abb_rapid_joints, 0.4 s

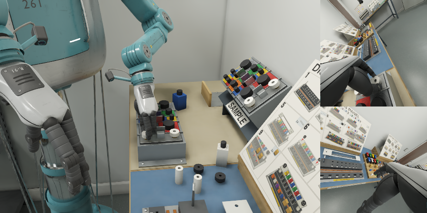R joints 31 26 -17 109 23 -93 23, 508 -253 272, 0 0 -100, 100 0 0, 96, tips 15 -12 123, 21 106 124, 4 106 125. L joints 25 36 -66 113 11 -60 44, 356 90 84, 0 1 -100, -88 48 0, 10, tips 16 -29 124, 15 -64 125, 7 -44 64. Torso joints 503. Base. Camera 814 -390 512, -57 68 -46, 77 64 -1
T_ROB_R: MoveAbsJ [30.8,26.3,-16.6,109.2,22.6,-93.1,22.8], vmax, fine, tool0;
T_ROB_R: g_MoveTo 96.0;
T_ROB_R: Set_thumb [15.0,-12.0,123.1];
T_ROB_R: Set_index [21.2,105.6,124.3];
T_ROB_R: Set_middle [4.0,106.3,125.3];
T_ROB_L: MoveAbsJ [24.5,36.3,-66.3,112.8,10.6,-60.1,43.9], vmax, fine, tool0;
T_ROB_L: g_MoveTo 10.2;
T_ROB_L: Set_thumb [16.0,-28.8,123.9];
T_ROB_L: Set_index [15.0,-64.1,125.4];
T_ROB_L: Set_middle [7.0,-43.9,63.7];
Set_torso [502.6];
Set_base [0.0,0.0,0.0];

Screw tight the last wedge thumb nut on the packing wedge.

T_ROB_R: MoveAbsJ [30.9,26.3,-16.6,109.2,22.6,-93.2,22.9], vmax, fine, tool0;
T_ROB_L: MoveAbsJ [49.0,41.8,-87.2,101.6,61.3,-36.2,-13.0], vmax, fine, tool0;
T_ROB_L: g_MoveTo 0.0;
T_ROB_L: Set_thumb [17.0,-44.5,119.0];
T_ROB_L: Set_index [17.9,-46.7,119.7];
T_ROB_L: Set_middle [6.0,-44.9,63.0];
Set_base [-0.1,-0.1,0.0];
